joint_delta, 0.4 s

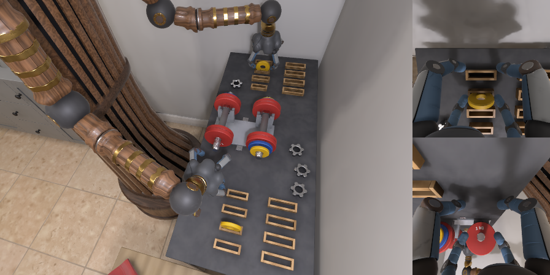R joints 0 -8 20 90 42 -97 -155, 439 -208 852, 1 67 -74, -71 53 47, 102, tips 0 -61 179, 61 0 179, 0 61 179, -61 0 179. L joints -24 4 40 87 -17 -86 -150, 550 423 849, 0 26 -97, 71 68 18, 102, tips 0 60 179, 61 0 179, 0 -62 178, -61 0 179. Torso joints 629. Base. Camera 583 -547 1621, -21 50 -84, 96 26 -9

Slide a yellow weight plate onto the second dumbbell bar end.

R500500500500500500500501t500500499i500500500m500500500r500501500 L498499498501500500503478t500489498i484500497m500517497r517500497 B500500500
